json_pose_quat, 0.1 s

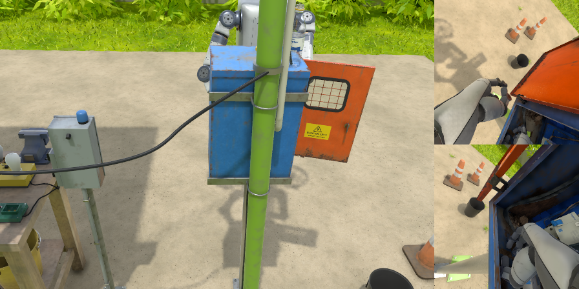R 441 -64 1003, 14 -2 -99, 49 87 5, 8, tips 18 31 107, 18 63 108, 6 43 74, -10 40 66, -21 39 60. L 307 16 1147, 89 5 -45, 39 -61 69, 0, tips 33 -78 94, 29 -110 121, 6 -40 64, -10 -37 59, -22 -38 55. Camera 1777 -324 2029, -82 5 -57, 4 100 3
{"right": {"position": [0.441, -0.064, 1.003], "rotation": [0.072, 0.255, 0.964, 0.008], "gripper": 0.008, "thumb": [0.018, 0.031, 0.107], "index": [0.018, 0.063, 0.108], "middle": [0.006, 0.043, 0.074], "ring": [-0.010, 0.040, 0.066], "little": [-0.021, 0.039, 0.060]}, "left": {"position": [0.307, 0.016, 1.147], "rotation": [0.213, 0.760, 0.387, 0.477], "gripper": 0.000, "thumb": [0.033, -0.078, 0.094], "index": [0.029, -0.110, 0.121], "middle": [0.006, -0.040, 0.064], "ring": [-0.010, -0.037, 0.059], "little": [-0.022, -0.038, 0.055]}}

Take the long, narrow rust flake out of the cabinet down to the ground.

{"right": {"position": [0.447, -0.066, 1.003], "rotation": [0.110, 0.257, 0.960, -0.007], "thumb": [0.018, 0.032, 0.107], "middle": [0.006, 0.044, 0.074]}, "left": {"little": [-0.022, -0.037, 0.054]}}
